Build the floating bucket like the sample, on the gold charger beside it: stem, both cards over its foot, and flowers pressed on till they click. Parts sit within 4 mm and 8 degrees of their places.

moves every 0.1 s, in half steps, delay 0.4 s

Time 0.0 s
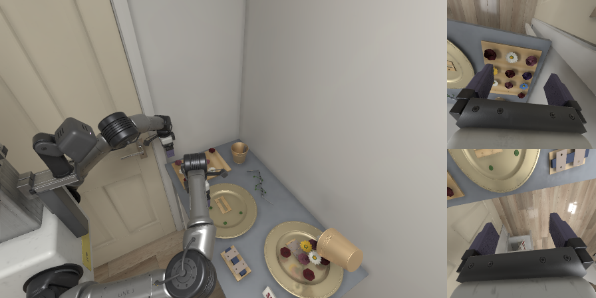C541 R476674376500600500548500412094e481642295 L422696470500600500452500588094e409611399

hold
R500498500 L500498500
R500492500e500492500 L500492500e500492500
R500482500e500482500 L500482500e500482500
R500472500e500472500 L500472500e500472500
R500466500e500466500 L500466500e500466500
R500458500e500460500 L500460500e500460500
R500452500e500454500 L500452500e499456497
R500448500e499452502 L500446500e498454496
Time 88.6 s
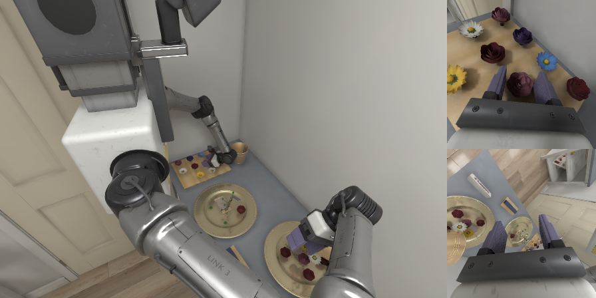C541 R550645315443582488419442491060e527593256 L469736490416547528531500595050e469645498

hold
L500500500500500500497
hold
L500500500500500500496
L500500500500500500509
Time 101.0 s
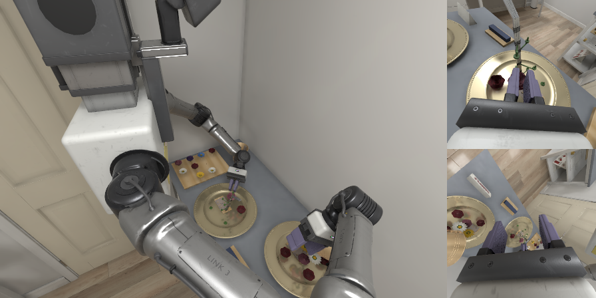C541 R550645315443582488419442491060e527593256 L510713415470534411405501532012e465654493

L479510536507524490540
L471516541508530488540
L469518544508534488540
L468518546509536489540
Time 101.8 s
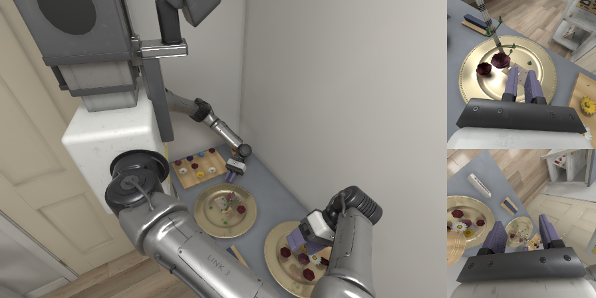C541 R550645315443582488419442491060e527593256 L503715432450545426419507558025e466648497

L469516547508536491500
L469516547507538493500
L471516548508538495500
L470516550507536497500
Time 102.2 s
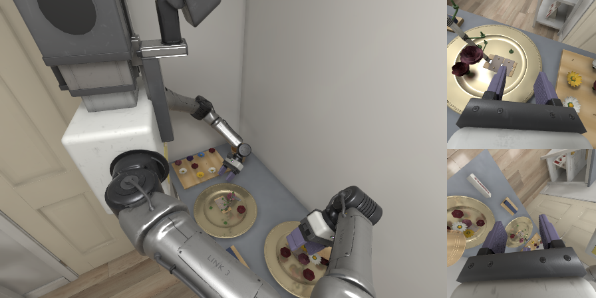C541 R550645315443582488419442491060e527593256 L498718441439552441435509575053e467646498

L468516549506536499500
L470516550504538501500
L470516550506538502500
L470516550507538500500
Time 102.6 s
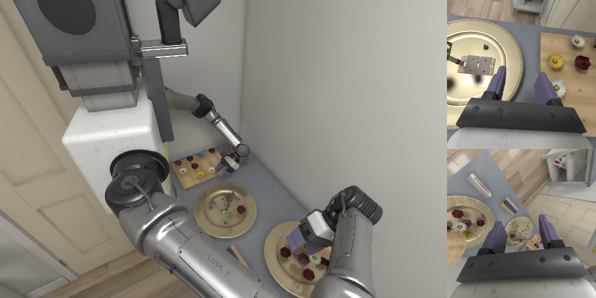C541 R550645315443582488419442491060e527593256 L490722452427558464460507592053e468644499

L469516551506538499500e505492503
L471514548504536501500
L477512542505530503500
L482508531505522503500
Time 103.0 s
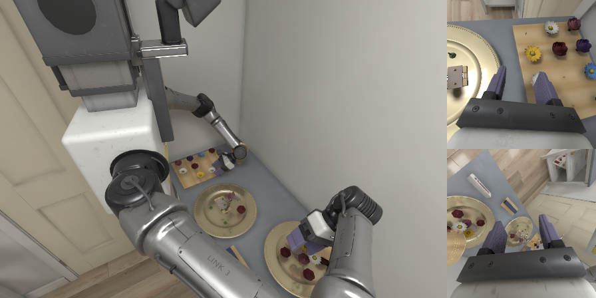C541 R550645315443582488419442491060e527593256 L485725461421559484483504598053e469643499

L489506521503514502500
hold
L498502503500502500500
hold
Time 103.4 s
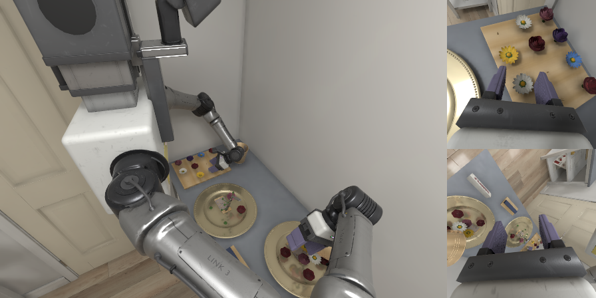C541 R550645315443582488419442491060e527593256 L479728471419558506508500600053e469642500

hold
L501506498
L501514498
L501522498
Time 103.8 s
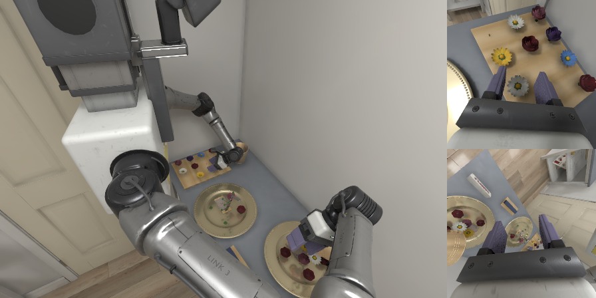C541 R550645315443582488419442491060e527593256 L478728472419558509511500599053e469642500

L500528500
L501530498
L499528497
L500518500500502500500
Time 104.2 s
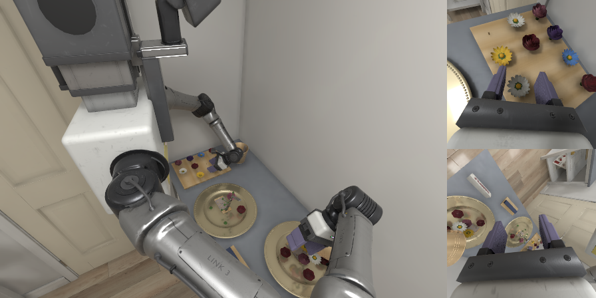C541 R550645315443582488419442491060e527593256 L478730472419558509511500599053e469643499

L502510501
hold
L500502500
hold
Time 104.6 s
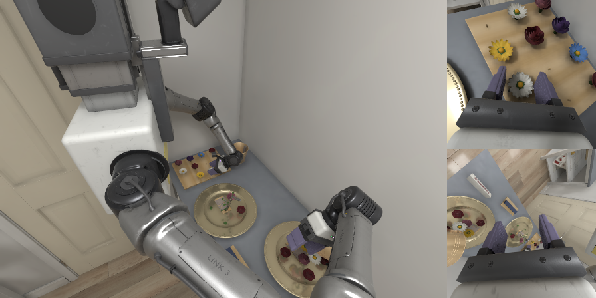C541 R550645315443582488419442491060e527593256 L478736472419558509511500599053e470647496

hold
L500500500500500500487
hold
hold
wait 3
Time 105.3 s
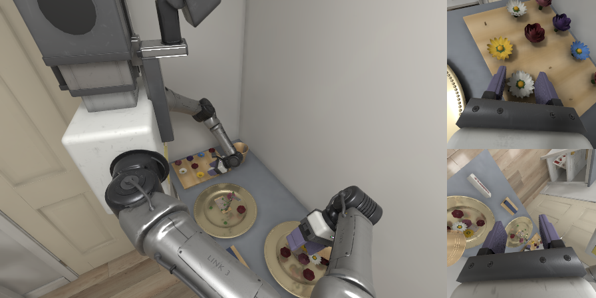C541 R550645315443582488419442491060e527593256 L478737472419558510512500599053e471648495

hold
hold
L500500500500500500497
L500500500500500500496
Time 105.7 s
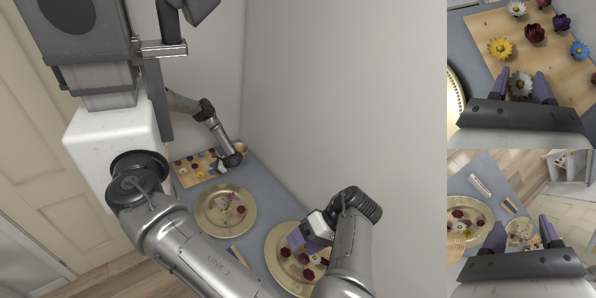C541 R550645315443582488419442491060e527593256 L478737472419558510512500599042e471648495

L500500500500500500509
L500500500500500500490
hold
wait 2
L498500499500500500505
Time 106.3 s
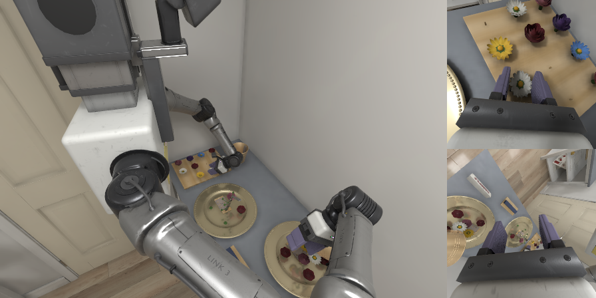C541 R550645315443582488419442491060e527593256 L478737472419558510512500599039e471648495

hold
L500500500
hold
hold
L500500500500500500513
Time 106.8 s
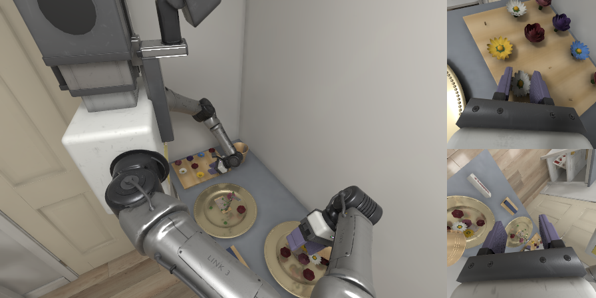C541 R550645315443582488419442491060e527593256 L478737472419558510512500599034e471648495

hold
hold
hold
hold
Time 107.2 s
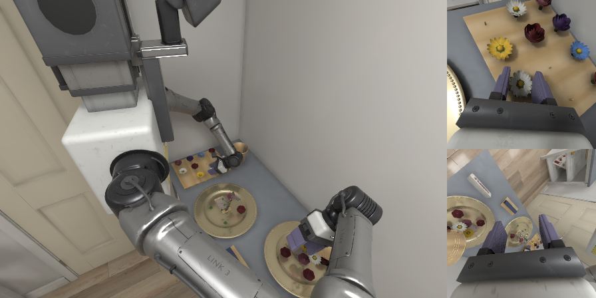C541 R550645315443582488419442491060e527593256 L478737472419558510512500599044e471648495

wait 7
L500500500500500500488
hold
hold
hold
hold
hold
hold
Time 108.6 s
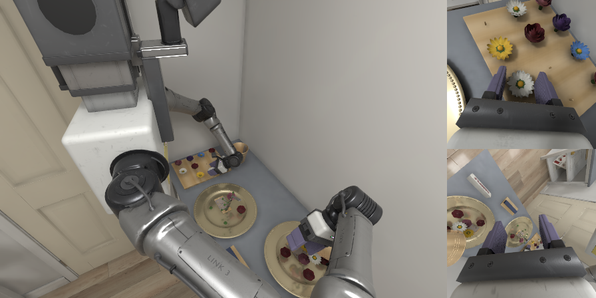C541 R550645315443582488419442491060e527593256 L478737472419558510512500599050e471648495

L500500500500500500497
hold
hold
hold
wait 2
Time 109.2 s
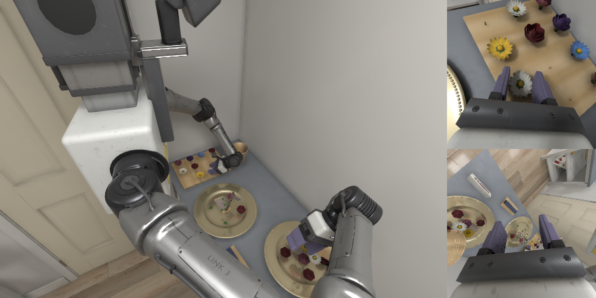C541 R550645315443582488419442491060e527593256 L478737472419558510512500599040e471648495

L500496500
L500492500
L500488500
L500484500
L500486500
L500490500
L501494498
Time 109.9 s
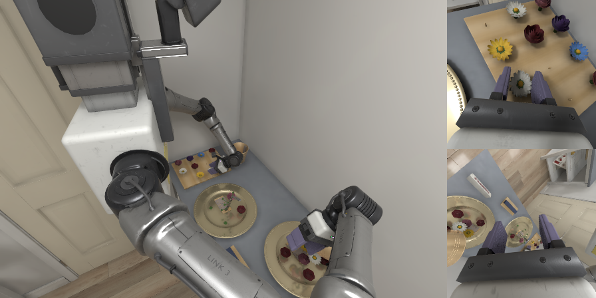C541 R550645315443582488419442491060e527593256 L478735472419558510512500599039e470647496

hold
hold
hold
L500496500
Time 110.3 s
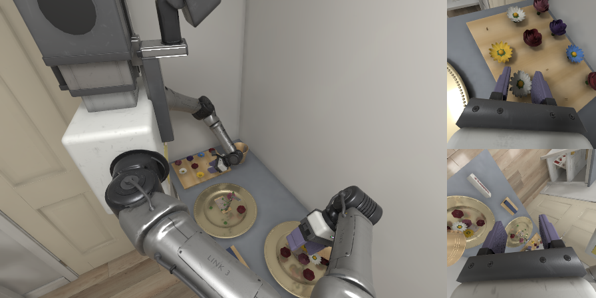C541 R550645315443582488419442491060e527593256 L478733472419558510512500599039e470646497

L500492500
L499486502
L500482500
L507478490499496497500
L513478477501490496500
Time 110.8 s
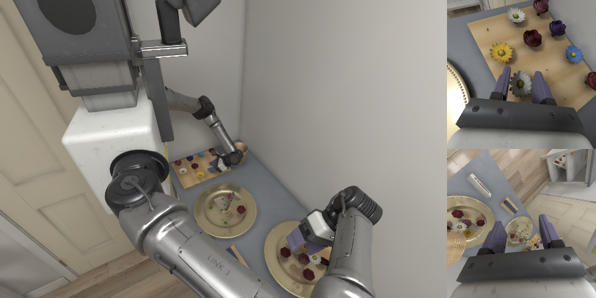C541 R550645315443582488419442491060e527593256 L478732472419558510512500599039e470646497

L521478461499482494500
L527476451498476492500
L533474443498470489500
L533474443497464491500
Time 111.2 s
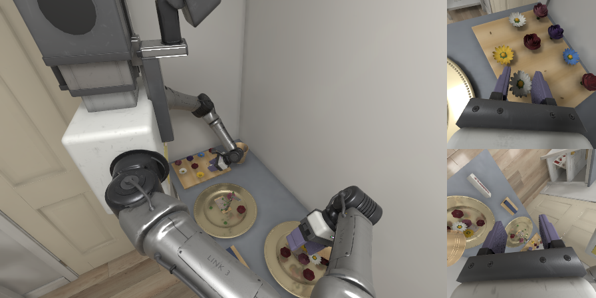C541 R550645315443582488419442491060e527593256 L479729471420559508510500600039e469643499

L533474443498462492500e501492506
L533474443498462492500
L533474443497464491500
L532474444495464492500
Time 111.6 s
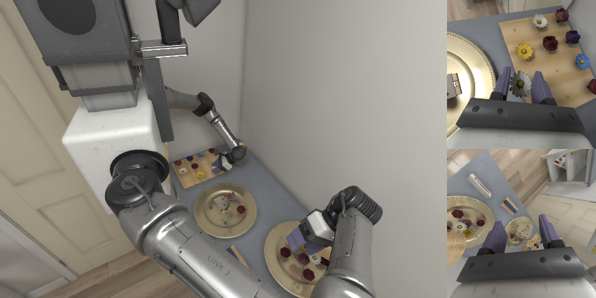C541 R550645315443582488419442491060e527593256 L485724460423564493492501600039e469642500

L532474447496462495500
L534472448496462499500
L532470451496462502500
L531468453497464505500
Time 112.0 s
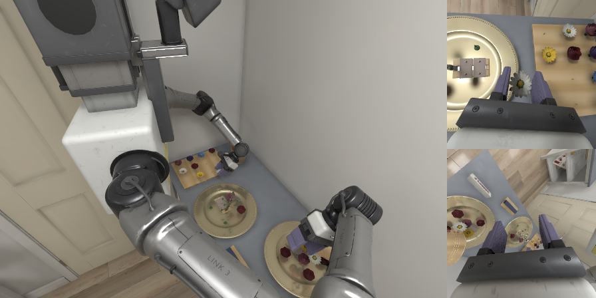C541 R550645315443582488419442491060e527593256 L492718448432568472466504594039e469641501

L529468455497462505500
L532468454494462506500
L532470454494462506500e502496501
L532470454496462507500e503496499
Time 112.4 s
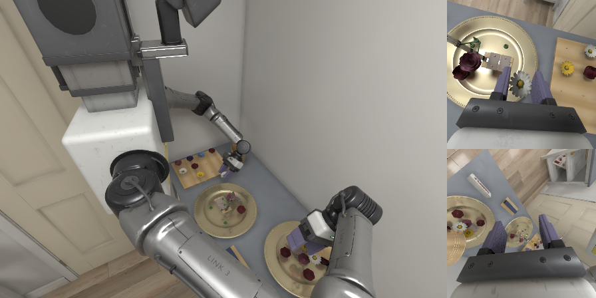C541 R550645315443582488419442491060e527593256 L499712438442567454442506581039e468641502

L532468454496462507500
L529472455496464507500
L528476456496466507500
L523480460495472508500
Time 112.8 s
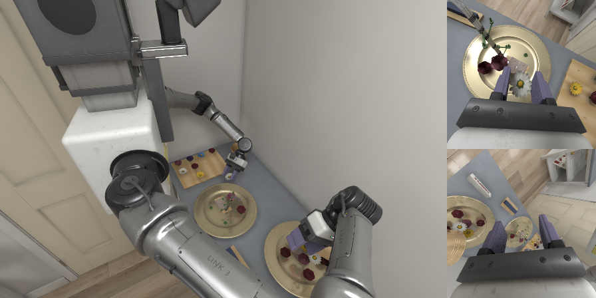C541 R550645315443582488419442491060e527593256 L505706428454563438422505562039e467641502

L515486469496478507500
L509490479498486503500
L504496491499494502500
hold
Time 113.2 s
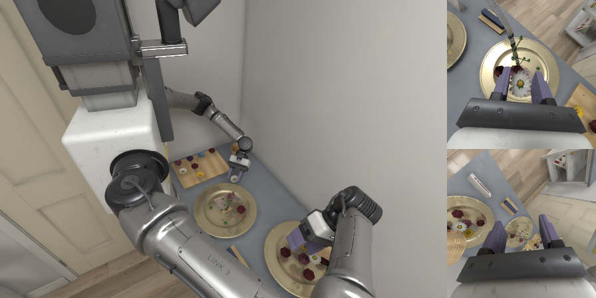C541 R550645315443582488419442491060e527593256 L512700419468559426409502541039e467642501

hold
hold
L496500495
L494500487
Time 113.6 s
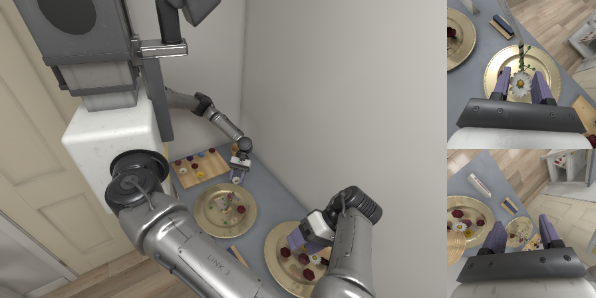C541 R550645315443582488419442491060e527593256 L514698416473557423405500533039e467643501

L490500475
L488500464500498500500
L486500460
L485502464
L490502475
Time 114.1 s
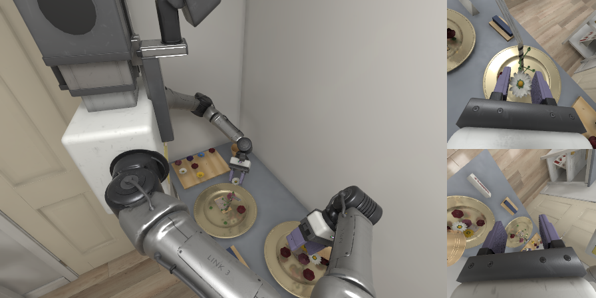C541 R550645315443582488419442491060e527593256 L513698414473557423405500533039e468643500

L494502484
L500504493
hold
L500502500
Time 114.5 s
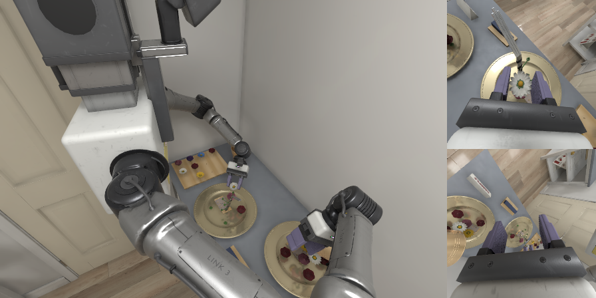C541 R550645315443582488419442491060e527593256 L510699406474557422405500532039e469645498

hold
hold
hold
hold
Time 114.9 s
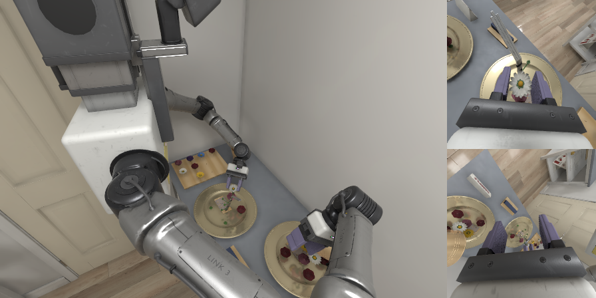C541 R550645315443582488419442491060e527593256 L510699405474557422405500532039e469646497

hold
L502500501
hold
L502500501
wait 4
L500502500
L500504500
L500508500
L499510497
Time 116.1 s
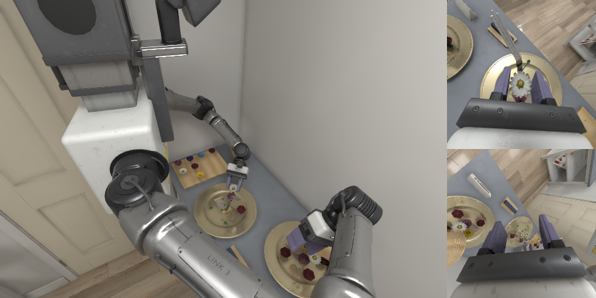C541 R550645315443582488419442491060e527593256 L510699405474557422405500532039e469646497

L499510497
L500510500
L500508500
hold
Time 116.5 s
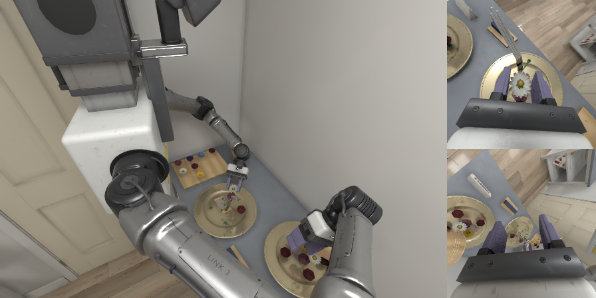C541 R550645315443582488419442491060e527593256 L510700405474557422405500532039e469646497

L500502500
hold
hold
hold
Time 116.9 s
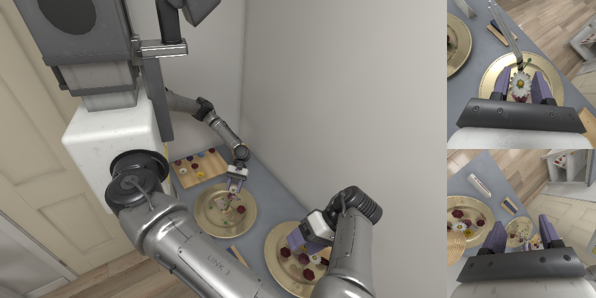C541 R550645315443582488419442491060e527593256 L510702405474557422405500532039e469647496

L500500500500500500512
hold
hold
hold
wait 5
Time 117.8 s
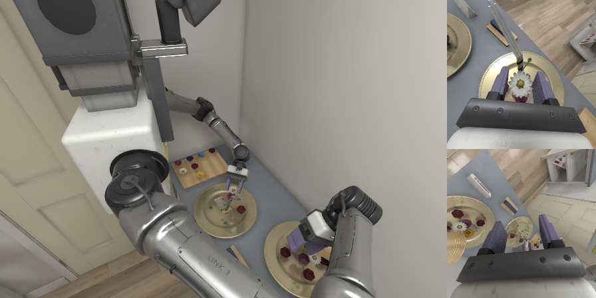C541 R550645315443582488419442491060e527593256 L510702405474557422405500532050e469647496

hold
L500496500
L500490500
L502482501
L502474501e508482510
L499470502500502500461
L499474502
L500486500
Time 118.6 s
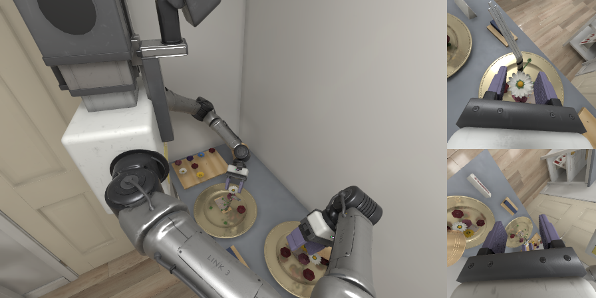C541 R550645315443582488419442491060e527593256 L510701405474557422405500532051e469647497

hold
L500504500
L500508500
L500512500
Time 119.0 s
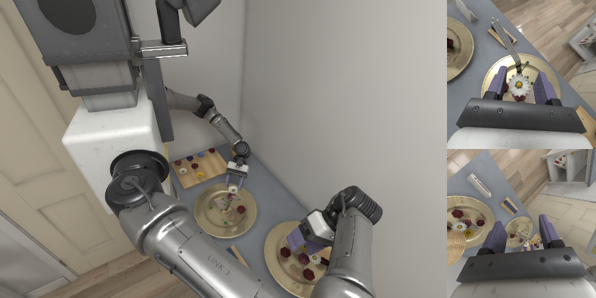C541 R550645315443582488419442491060e527593256 L510696405473557423406500533048e470644499

L500512500
L500512500
L500512500
L500512500
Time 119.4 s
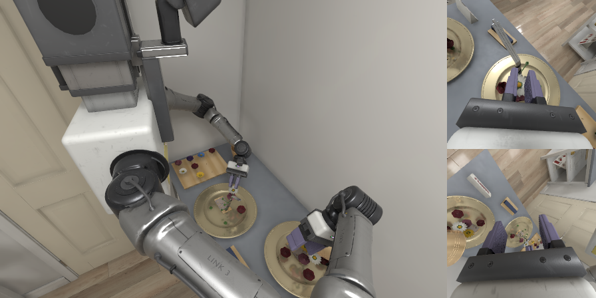C541 R550645315443582488419442491060e527593256 L510696405473557423405500533012e470644498

L497512501
hold
hold
L496510499
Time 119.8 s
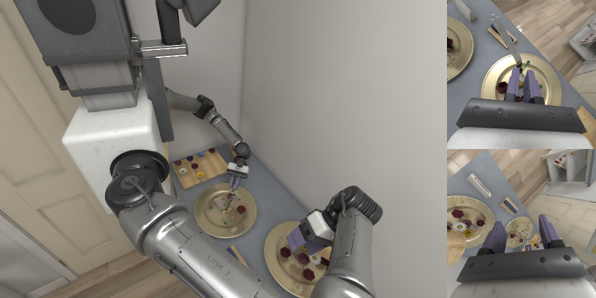C541 R550645315443582488419442491060e527593256 L510698405473557422406500533012e470645498

L496504502
L497498508
L502490516
L510482525
L514480530
L516480520498496499500
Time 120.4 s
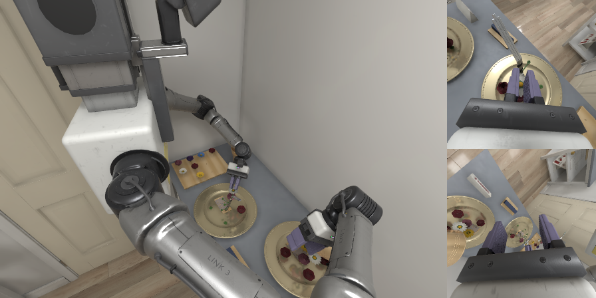C541 R550645315443582488419442491060e527593256 L510698405473557422406500533012e470645498

L518476498496492495540
L525466466492484490540
L532454440490478486540
L537444421488472482540
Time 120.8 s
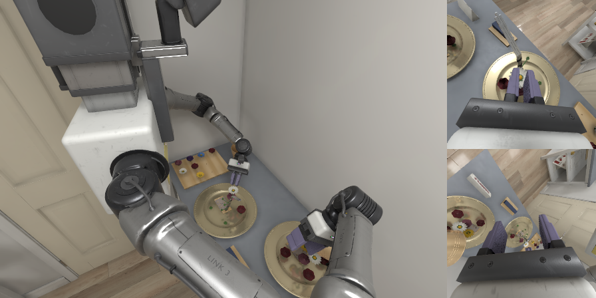C541 R550645315443582488419442491060e527593256 L511695410473557423406500533012e469643500

L543438416486470481538e529498481
L540444424487468484500
L538452439485466486500
L527472465488464490500
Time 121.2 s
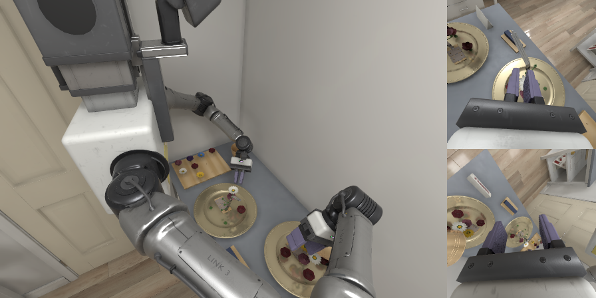C541 R550645315443582488419442491060e527593256 L517688404485555418403507523015e469642500

L521488490487464494500
L513502513487464498500
L509514527486464503500
L508518532486462503500
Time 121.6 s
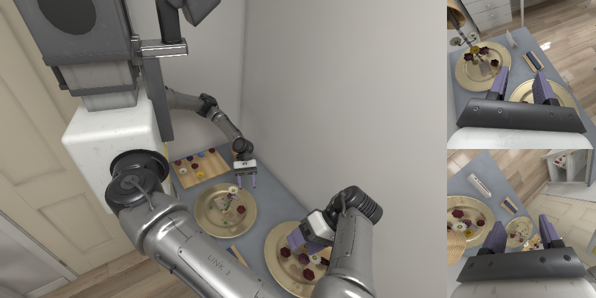C541 R550645315443582488419442491060e527593256 L525677389511547412402520499050e475642496

L510518533486462503500e402586482
L510518533486462503500e390596464
L508520536489462502500e387592450
L505520539490462501500e390580442
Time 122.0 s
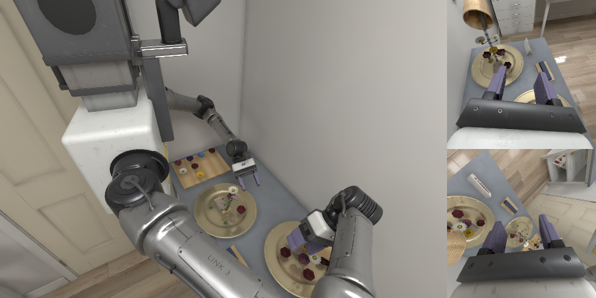C541 R550645315443582488419442491060e527593256 L528676390534539414406521472053e469646497

L499522542492462502500e390570438
L486528555496462499500e379560433
L472532568501462498500e369550429
L456536581509462497500e358536424
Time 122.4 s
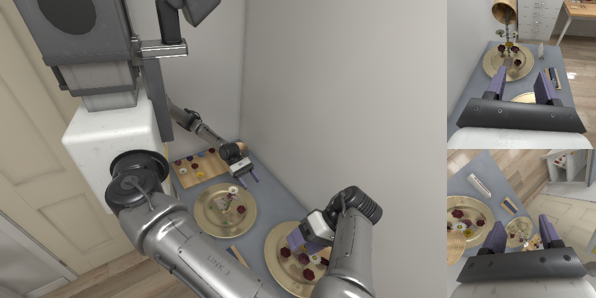C541 R550645315443582488419442491060e527593256 L530680397555532423417515446053e448664491

L449538589514462497500e357522416
L444540593515464495500e362508412
L440540595515464495500e378494423
L440540595517462497500e395484438
